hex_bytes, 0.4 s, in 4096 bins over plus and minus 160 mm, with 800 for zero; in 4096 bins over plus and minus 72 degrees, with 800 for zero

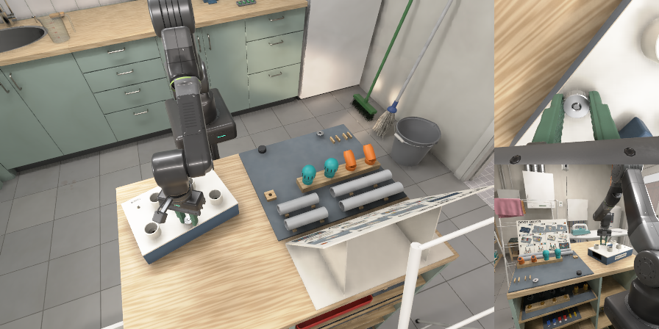R -202 721 442, 0 100 -1, -97 0 25, 26. Base. Camera 800, -4 74 67, 100 5 0

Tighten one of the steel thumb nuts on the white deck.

8038018058017F8D12E50800800800
